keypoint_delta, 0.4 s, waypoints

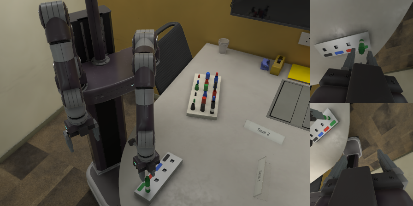R -283 867 775, 0 100 0, -84 0 -54, 94. L -48 1044 749, -1 100 0, -86 -1 -51, 37. Base. Camera 1184, -1 65 76, 100 1 0

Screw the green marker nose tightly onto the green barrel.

R500500500 L545475528503500497499500504 B500500500
